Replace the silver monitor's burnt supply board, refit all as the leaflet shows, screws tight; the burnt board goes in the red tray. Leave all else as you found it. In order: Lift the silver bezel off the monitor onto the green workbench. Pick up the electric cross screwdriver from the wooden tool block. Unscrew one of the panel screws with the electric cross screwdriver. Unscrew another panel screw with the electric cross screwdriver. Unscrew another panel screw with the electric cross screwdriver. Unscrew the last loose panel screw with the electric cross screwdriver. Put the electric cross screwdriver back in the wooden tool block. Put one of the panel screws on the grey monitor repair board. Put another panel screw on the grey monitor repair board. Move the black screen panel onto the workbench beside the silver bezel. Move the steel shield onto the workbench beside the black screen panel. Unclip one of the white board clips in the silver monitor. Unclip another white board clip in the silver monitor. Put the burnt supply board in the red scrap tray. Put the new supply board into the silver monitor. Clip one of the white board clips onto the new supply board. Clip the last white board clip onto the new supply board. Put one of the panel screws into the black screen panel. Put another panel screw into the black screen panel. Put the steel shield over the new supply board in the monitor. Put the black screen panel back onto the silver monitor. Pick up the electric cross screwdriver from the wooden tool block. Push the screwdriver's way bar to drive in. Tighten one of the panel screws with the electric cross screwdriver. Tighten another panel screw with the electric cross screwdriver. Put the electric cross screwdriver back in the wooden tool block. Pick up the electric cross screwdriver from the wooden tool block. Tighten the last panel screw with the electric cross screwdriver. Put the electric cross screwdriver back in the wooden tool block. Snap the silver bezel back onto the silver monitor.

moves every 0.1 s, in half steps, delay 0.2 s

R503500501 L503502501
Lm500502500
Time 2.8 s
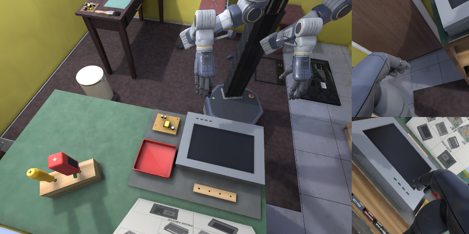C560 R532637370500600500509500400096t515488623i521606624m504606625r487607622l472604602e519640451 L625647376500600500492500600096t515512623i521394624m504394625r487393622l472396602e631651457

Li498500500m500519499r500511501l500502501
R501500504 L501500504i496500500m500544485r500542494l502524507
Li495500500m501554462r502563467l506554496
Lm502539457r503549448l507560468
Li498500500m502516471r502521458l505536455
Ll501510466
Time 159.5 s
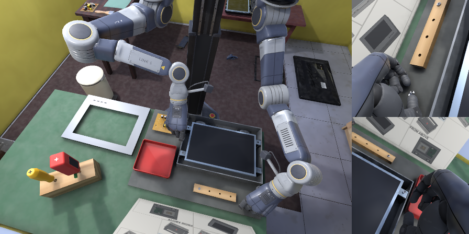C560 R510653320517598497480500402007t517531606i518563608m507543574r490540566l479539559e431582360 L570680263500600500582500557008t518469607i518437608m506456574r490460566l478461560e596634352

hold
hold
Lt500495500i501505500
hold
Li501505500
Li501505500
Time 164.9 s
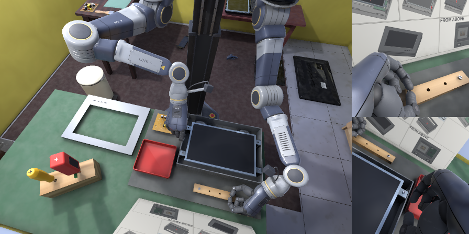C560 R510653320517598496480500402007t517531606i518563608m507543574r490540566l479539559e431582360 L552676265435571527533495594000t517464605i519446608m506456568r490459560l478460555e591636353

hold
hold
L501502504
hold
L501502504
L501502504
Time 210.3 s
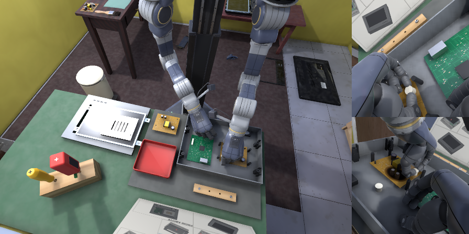C560 R542674331546589493521482404015t516532625i524562625m506562625r490540566l478539560e491660430 L552676305500600500522500598003t518466605i518440608m507456571r490460563l479461557e590660393

Lt500496498i501507497m500500497r500500497l500500498
Lt500495498i501507496m500500497l500500498
Rt491488501 Li501507496m500500497r500499497l500499498
Lt500494498i501509496m500500497l500499498
Lm500500497r500499498
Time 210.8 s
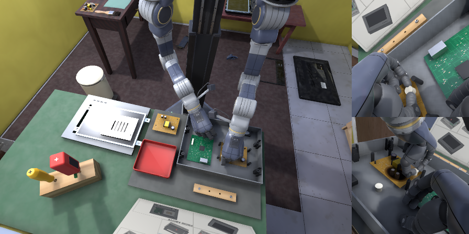C560 R542674332546589493521482404015t516532625i524562625m506562625r490540566l478539560e491660430 L552676305500600500522500598002t518465605i518440607m507456566r490460559l479460553e590660393

Lt501492497i502511495m500499498r500499499l500499499
L501500502t502486493i504516491
L501496502t502484491i504518488r500499499
L501490502t502484491i504519488
L501484502r500499499
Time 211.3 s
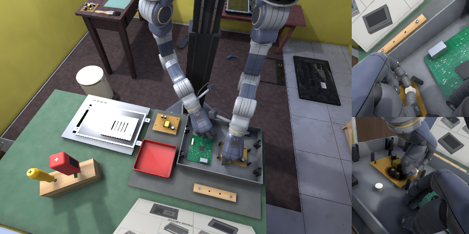C560 R542674332546589493521482404015t516532624i524562625m506562625r490540566l478539560e491660431 L552676305500600500522500598001t518464605i518440608m507455563r490458557l478458551e590660392

L501484502t502485492i504518489l500500499
L500488500t501490495i503514492m500500499
Rt491487501 L500488500t500494497i502510494r499499499l500499499
L500488500
L500490500
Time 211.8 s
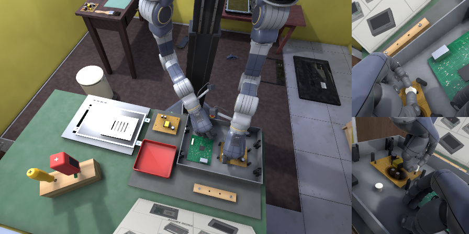C560 R542674332546589493521482404015t516532624i524562625m506562625r490540566l478539560e491660430 L552672305500600500522500598001t518464606i518441609m507455562r490457556l478458551e590659391

L500492500
hold
hold
L499500503
hold
R500502500500500500500t490488501 L500502500
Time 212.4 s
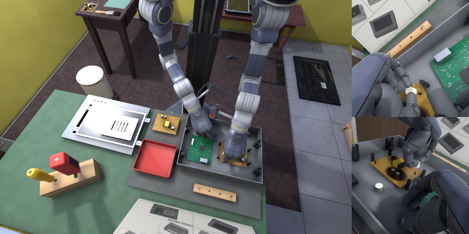C560 R542674332546589493521482404015t516532624i524562625m506562625r490540566l478539560e491660430 L552670305500600500522500598002t518465606i519441608m507455562r489456555l478457550e590659389

hold
hold
Rt494492500
Rt494493500
R499502503t495494500
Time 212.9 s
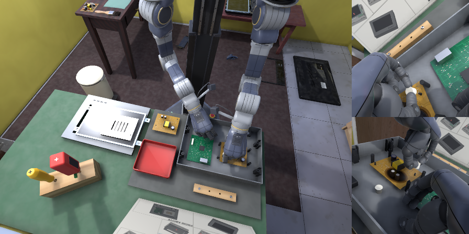C560 R542674331546589493521482404019t513528625i524562625m506562625r490540566l478539560e490660430 L552670305500600500522500598002t518465606i519441608m507455562r489456555l478457550e590659389

Rt495494501
Rt497496501
Rt498498501
R499502503t499499500
Rt499499500
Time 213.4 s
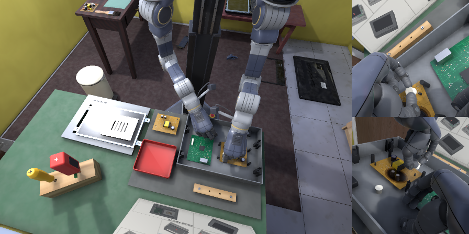C560 R542673331546589493521482404020t512527625i524562625m506562625r490540566l478539560e490660430 L552670305500600500522500598002t518465606i519441608m507455562r489456555l478457550e590659389

Rt500499500
Rt501501500
Rt501498500i500503500m500503500 L499500503
Rt502489500i500512500m500512500 L503478503t501494498i501508496m500500501l501501501
Rt503488500 L512452504t501495498i501507496
L543454512
L578470521t501495498i501506497
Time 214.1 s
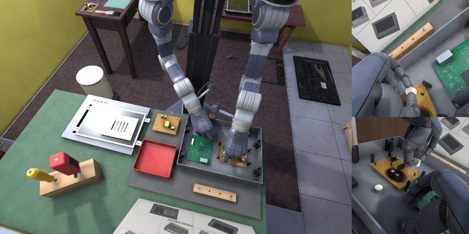C560 R542673331546589493521482404032t514522625i524569625m506570625r490540566l478539560e490660430 L552666305500600500522500598002t518466606i518442608m507455562r489456555l478458551e590658388

R501490504501500502500 L596484525i501507496
R499474504 L601492526t500494497
R502464499501502504500t500502500 L587496522
R506464494502506506500t500503499e378504391 L568498518
R507466489505508507500t500503499e388488372 L560498514
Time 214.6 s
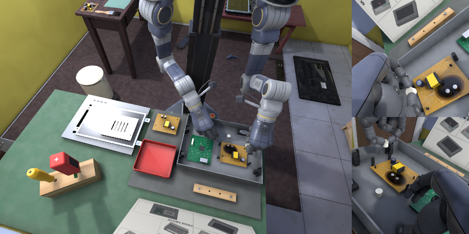C560 R542669331545589494521483404043t515516625i524574625m506574625r490540566l478539560e487661427 L575659311500600500522500598003t518466606i518442608m507455563r489456555l478458551e592659392

R519472481505510509500t500502500e425470355 L569496515
R532482465506518517500e470456345 L587496522
R541490454507524521500e519450353 L599496526
R545492454508524523500 L602494525
R545494454510524522500 L591496523
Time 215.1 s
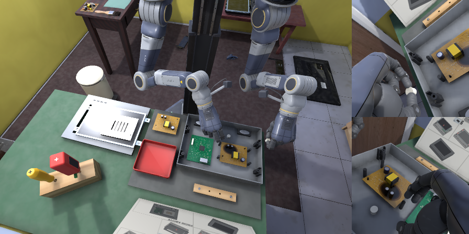C560 R547662324533594493511489401040t515519625i524574625m506574625r490540566l478539560e465656392 L595658316500600500522500598002t518466606i518442608m507455563r489456555l478458551e594660395

R543494453508524523500 L571496519
R541496455508524523500 L543498512
R539494456507524521500 L515500507
R535494460507520519500 L501500504
R527496469505516515500
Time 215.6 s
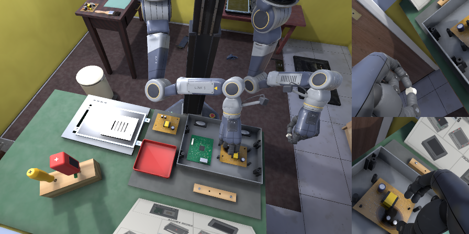C560 R559660311510599497489498401039t515519625i524574625m506574625r490540566l478539560e483640363 L615657320500600500522500597003t518466606i518442608m507455563r489456555l478458551e598659393

R517498481503510509500
R506500494501504504500
hold
hold
hold
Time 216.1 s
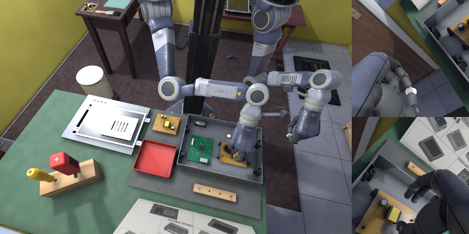C560 R564659305500600501478501402039t515519625i524574625m506574625r490540566l478539560e498630357 L615657320500600500522500598003t518466606i518442608m507455563r489456555l478458551e598659393

hold
R499520503
R499538504
R501544504498500501500
R499544503
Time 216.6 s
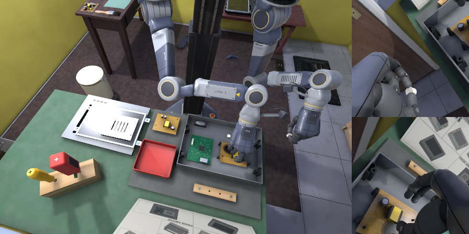C560 R564662305500600500478500402039t515519625i524574625m506574625r490540566l478539560e497631357 L615657320500600500522500598003t518466606i518442608m507455563r489456555l478458551e598659393

R499538503
R499530503e496504501
R499516503
hold
hold
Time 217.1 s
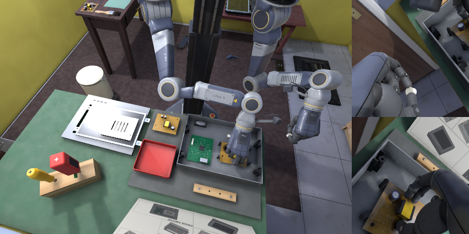C560 R564672305500600500478500402039t515519625i524574625m506574625r490540566l478539560e497634360 L615657320500600500522500598003t518466606i518442608m507455563r489456555l478458551e598659393

hold
hold
hold
R499498503
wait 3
Rt500505500i500495500m500495500
hold
Rt500505500i500495500m500495500
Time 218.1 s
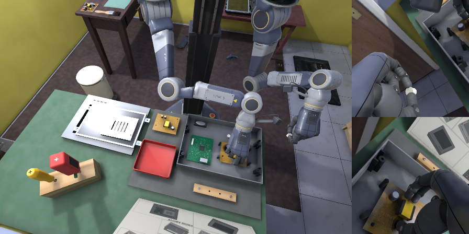C560 R564672305500600500478500402039t515520625i524574625m506574625r490540566l478539560e497634360 L615657320500600500522500598003t518466606i518442608m507455563r489456555l478458551e598659393

Rt500505500i500495500m500495500
Rt499505500i500495500m500495500
Rt499505500i500495500m500495500
Rt500501500i500499500m500499500
Rt501507498i499497499m500497499r500500499l501500499
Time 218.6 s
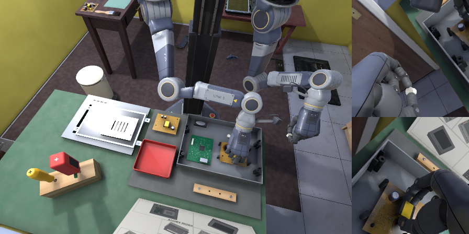C560 R564672305500600500478499402024t515527625i524566626m506566626r490540566l478539560e497634359 L615657320500600500522500598003t518466606i518442608m507455563r489456555l478458551e598659393

Rt501514496i499494498m500494497r500500497l501500497
Rt502518494i499491497m500492496
Rr500500497l501500497
Rt501517495i499491498m499491497r500500497
Rr500500497l501501498
Rr500500497l500500498
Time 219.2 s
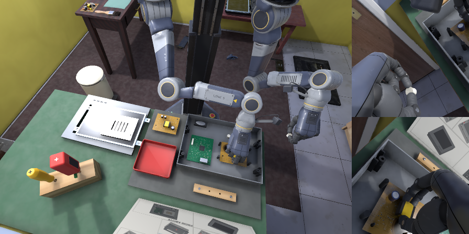C560 R564672305500600500478500402021t516529624i524565625m507565625r490540562l479539556e497634360 L615657320500600500522500598003t518466606i518442608m507455563r489456555l478458551e598659393

hold
R498490501r500501497l500500498
R499472503
R488454502
R468444499r499501499l500501499
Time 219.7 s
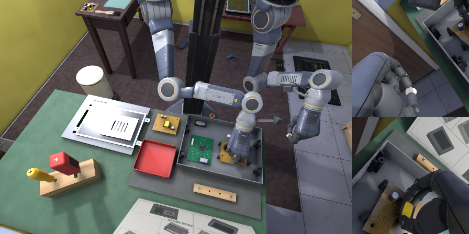C560 R564670305500600500478499402021t515529624i524565626m506565625r490540558l479539553e497634359 L615657320500600500522500598003t518466606i518442608m507455563r489456555l478458551e598659393

R439454496
R409478496e430516502
R392496494t502517495r500501499l500501499e416524513
R387502494e417528523
R388502496e424526531
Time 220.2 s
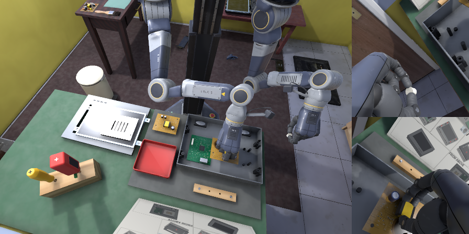C560 R549660304500600499478499402021t515529624i524565626m506565625r490541557l478541552e487634358 L615657320500600500522500598003t518466606i518442608m507455563r489456555l478458551e598659393

R390500495e428524536
R390500495e433520539
R390502495e438518541
R390502495e443516542
R390502495e448514544
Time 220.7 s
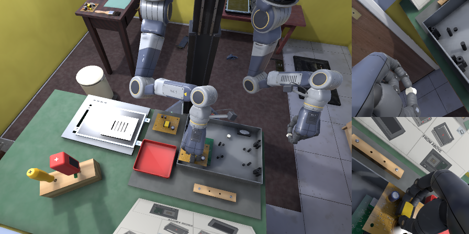C560 R518660302500600499478499402021t515529624i524565626m506565625r490542556l478541551e466642368 L615657320500600500522500598003t518466606i518442608m507455563r489456555l478458551e598659393

R390500495e454512544
R390500495e460508542
R407510495e469508537
R437524497
R466526500
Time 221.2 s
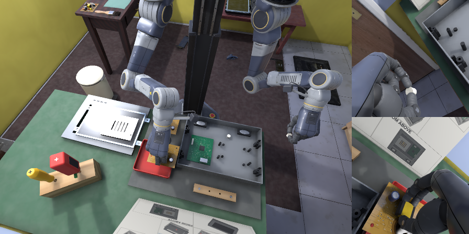C560 R488660300500600499478499402021t515529624i524565626m506565625r490542556l478541551e452646380 L615656320500600500522500598003t518466606i518442608m507455563r489456555l478458551e598659393

hold
R499504503
hold
R501500502
hold
hold
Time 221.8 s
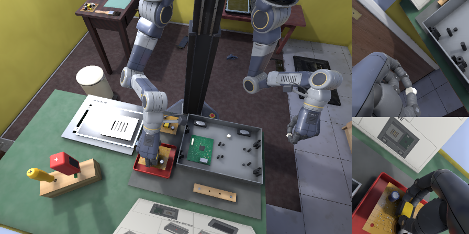C560 R482664299500600500478499402021t515529624i524565626m506565625r490542556l478541551e450648386 L615656320500600500522500598003t518466606i518442608m507455563r489456555l478458551e598659393

R503500501
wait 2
Rt501517495i498490497r500501499
hold
R499504503
R499522503499500498500
R501542502497498497500
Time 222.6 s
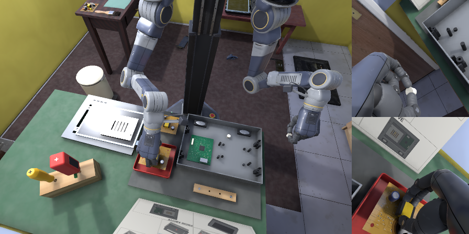C560 R482664299500600499478499402021t515529624i523565626m506565625r490543556l478541551e450648386 L615656320500600500522500598003t518466606i518442608m507455563r489456555l478458551e598659393

R499546503
R499536503499500498500
R501520502
hold
hold
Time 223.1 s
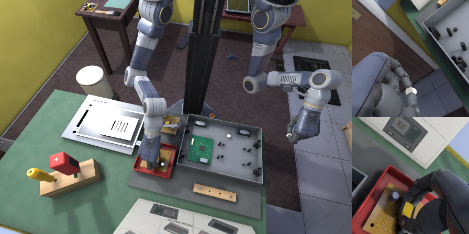C560 R482673299502600499479499402021t515529624i523565625m506565625r490543556l478541551e453651391 L615656320500600500522500598003t518466606i518442608m507455563r489456555l478458551e598659393

hold
Rt501511497i499494498m500495498
Rt500503500i500499500m500499500
Rt500499500i500501500m500501500
Rt500498500i500502500m500502500
Rt500497500i500503500m500503500
Rt500495500i500505500m500505500r500500501l500500501
Rt500493500i500507500m500507500r500499504l500499503
Rt500495500r500497505
Rr500498506l501498505
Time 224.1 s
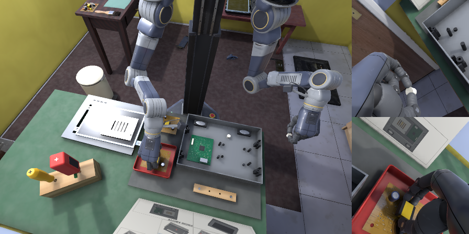C560 R482673299502600498479499402029t515524625i523569626m506569625r490543556l478541551e453652391 L615656320500600500522500598003t518466606i518442608m507455563r489456555l478458551e598659393

Rr500499503l500500503
Rr500500502l500500503
Rr500500502
Rl501500502
Rr500500502
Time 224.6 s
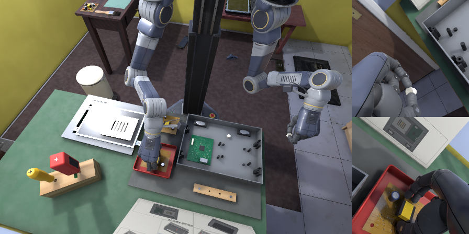C560 R482673299502600498479499402040t515519625i523574626m506574625r490540563l478540557e453652391 L615656320500600500522500598003t518466606i518442608m507455563r489456555l478458551e598659393

Rr500500502
R499494503l500499501
R499472503
R501450508
R508444527e486486484
R511452549
R516472573501500502500
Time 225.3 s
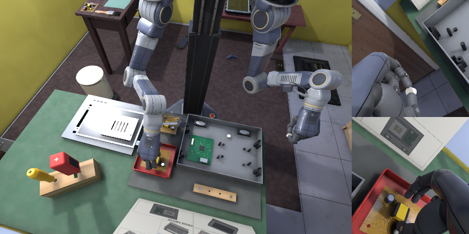C560 R482667300502600498479499402040t515519625i523574626m506574625r490540566l478539559e452650389 L615656320500600500522500598003t518466606i518442608m507455563r489456555l478458551e598659393

R519490589
R521498594503500501500
R521500594e534526560
R521500594503500501500e543526567
R519502589
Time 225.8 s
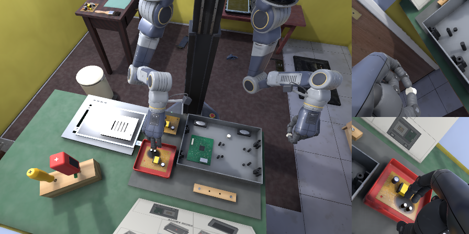C560 R486660319501600498479498402040t515519625i523574626m506574625r490540566l478539559e456655399 L615656320500600500522500598003t518466606i518442608m507455563r489456555l478458551e598659393

R516502573503500501500
R512500551
R505502526
hold
R497506503
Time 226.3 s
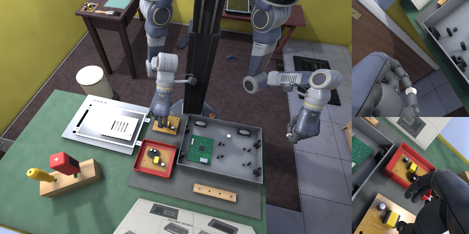C560 R491659339500600499478499402040t515519625i523574626m506574625r490540566l478539559e476661419 L615656320500600500522500598003t518466606i518442608m507455563r489456555l478458551e598659393

hold
hold
hold
hold
R498506505
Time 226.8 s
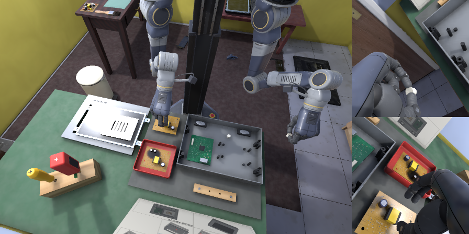C560 R491659340500600500479500402040t515519625i523574626m506574625r490540566l478539559e478661420 L615656320500600500522500598003t518466606i518442608m507455563r489456555l478458551e598659393

hold
hold
R499504504
hold
hold
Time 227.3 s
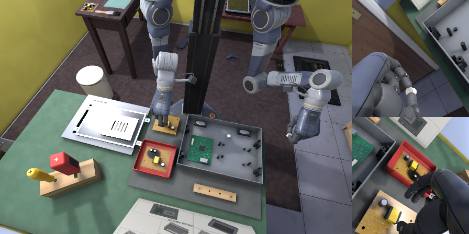C560 R491659340500600500479500402040t515519625i523574626m506574625r490540566l478539559e481661421 L615656320500600500522500598003t518466606i518442608m507455563r489456555l478458551e598659393

R499512504e533496516
R501530504e588488543
R502542506500502500500e595478553 Lt501493497i501506497
R502546506
R499546504
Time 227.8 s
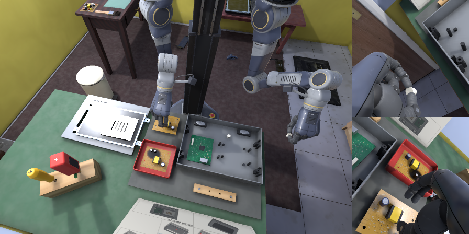C560 R491662340500600500479500402040t515519625i523574626m506574625r490540566l478539559e492660426 L614656320500600500522500598003t518466606i518442608m507455563r489456555l478458551e598659393

R497538503
R499520503 L498500501
R499506503 Lt501496498i501504498
Lr500501501
hold
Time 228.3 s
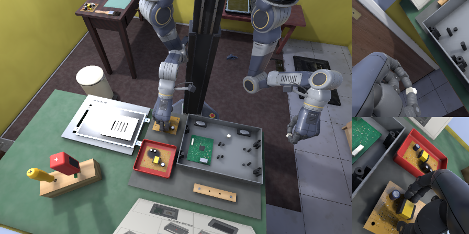C560 R491672341500600500478500403040t515519625i523574626m506574625r490540566l478539559e504655436 L615656320500600500522500598002t518466606i518441608m507455563r489456555l478458551e598659393

Lt500496498
hold
R499500503
hold
R498500501
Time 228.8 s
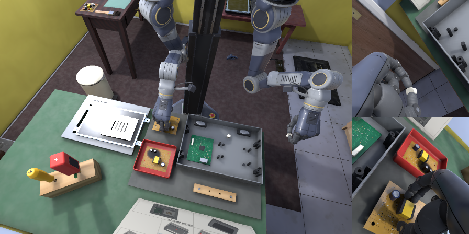C560 R491672341500600500478500403040t515519625i523574626m506574625r490540566l478539559e504655436 L615656320500600500522500598002t519466606i518441608m507455563r490457556l478458551e598659393

hold
hold
Rt500504500i500496500m500496500
Rt500506500i500494500m500495500
Rm500495500
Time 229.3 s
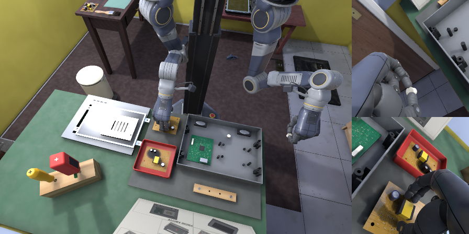C560 R491671341500600500478500403039t515520625i523574626m506574625r490540566l478539559e504655436 L615656320500600500522500598002t518466606i518441608m507455563r490457556l478458551e598659393

Rt500505500i500494500m500495500
Rt500505500i500494500m500495500
Rt500505500i500499500m500495500
Rt500501500i500498500m500499500
Rt500506498i500495498m500497498
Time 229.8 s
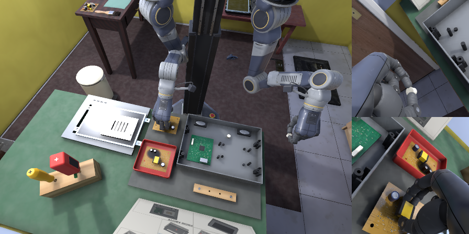C560 R491671341500600500478500403024t515527625i523566626m506566626r490540566l478539559e504655436 L615656320500600500522500598003t518466606i518441608m507455563r490457556l478458551e598659393

Rt501513496i499492498m500494497r500500497l501500498
Rt501518494i499490497m500492496
Ri499491498r500500497l501501497
Rm500492497r500500497
Rr500500497l501500498
Rt502516495r500500497l500500498
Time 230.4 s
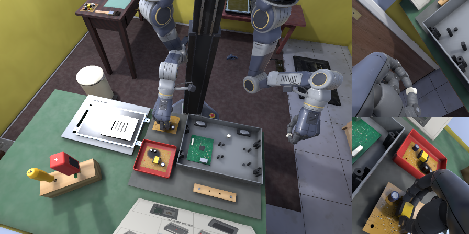C560 R491671341500600500478500403021t515529624i524565625m506565625r490540563l479539557e504655436 L615656320500600500522500598003t518466606i518441608m507455563r490457556l478458551e598659393

hold
R501500502r500501497l500500498
R501486502
R499468503l500501498
R504466499
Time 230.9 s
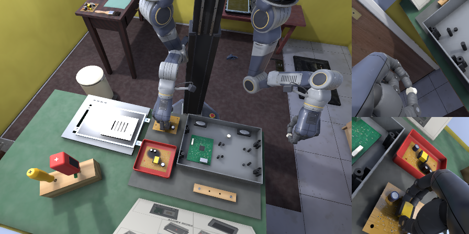C560 R491671341500600500478500403021t515529624i524564626m507565625r490540559l479540554e504655436 L615656320500600500522500598003t518466606i518441608m507455563r490457556l478458551e598659393

R513472493r499501499
R516476492e429520449
R515486499502500499500r500501499l500501499e454512459
R513488502e519502476
R540488486e589486481
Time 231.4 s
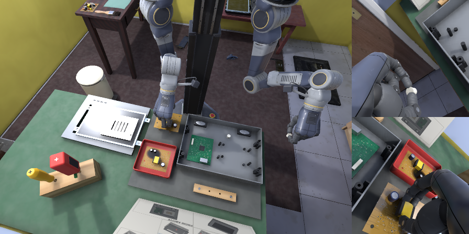C560 R494663339500600500478500403021t515529624i524564626m507565625r490541557l478541552e491660425 L615656320500600500522500598003t518466606i518441608m507455563r490457556l478458551e598659393

R576490464i498490497m499493498r499501499e618472479
R598496452e611466477
R599500452
R598500452e592454484
R596498453e586450484
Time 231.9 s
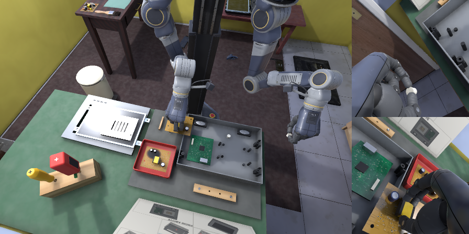C560 R509660333500600501477501403021t515529624i523564626m506565625r490542556l478542551e509656419 L615656320500600500522500598003t518466606i518441608m507455563r490457556l478458551e598659393

R596500455e582444485
R596502455e570444483
R596502455
R596500455
R596500455
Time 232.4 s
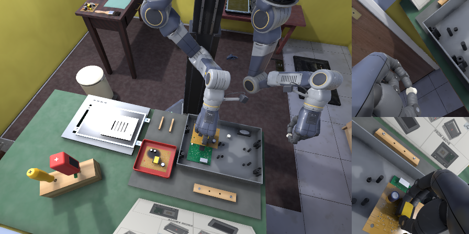C560 R536660319500600501478501403021t515529624i523565626m506565625r489543556l478542551e532642414 L615656320500600500522500598003t518466606i518441608m507455563r490457556l478458551e598659393

R595502455
R575514467
R546532481e500494477
R521530494
hold
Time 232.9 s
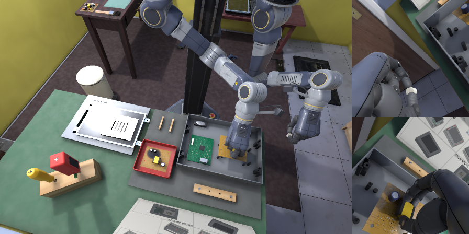C560 R561661307500600501478501403021t515529624i523565626m506565625r489543556l478542551e542630404 L615656320500600500522500598003t518466606i518441608m507455563r490457556l478458551e598659393

R499502503
hold
hold
R497512503496500499500e501502508
R494528502493500498500e500504519
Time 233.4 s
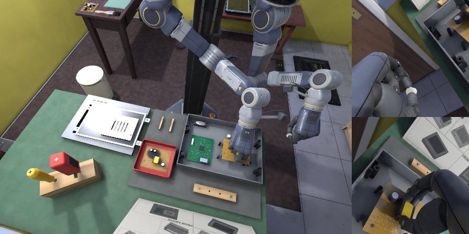C560 R564664305500600501478501403021t515529624i523565626m506565625r489543556l478542551e541631402 L615656320500600500522500598003t518466606i518441608m507455563r490457556l478458551e598659393

R495530504493500498500e497506516
R495524504
R497520503
R498518501
R498510501
